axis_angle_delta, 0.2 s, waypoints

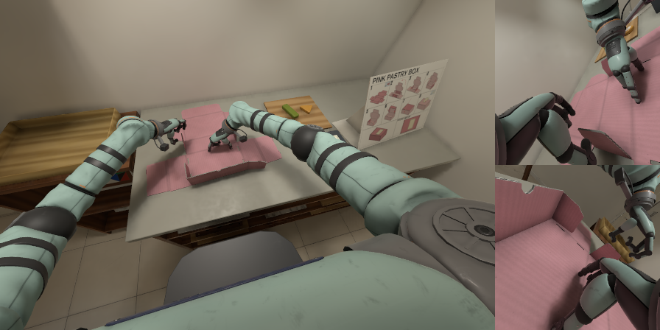R 566 -20 812, 0 1 -100, 9 100 1, 58, tips 12 -10 102, 13 86 105, 5 37 62. L 617 121 883, 19 -15 -97, -76 60 -24, 30, tips 13 -10 91, 13 -68 91, 5 -37 62. Base. Head -14 53. Camera 104 -17 1397, 51 -15 -85, -25 -97 2

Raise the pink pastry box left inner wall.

right position: -0.7 -0.2 0.7; rotation: -0.26 0.97 0.03 0.2; gripper: 4.7; thumb: -0.2 0.5 0.0; index: 0.2 -1.2 0.3; middle: 0.0 0.0 0.0
left position: -1.1 2.8 1.2; rotation: -0.01 0.03 -1.00 5.5; thumb: 0.0 0.0 0.0; index: 0.0 0.0 0.0; middle: 0.0 0.0 0.0
base: 0.0 0.0 0.0
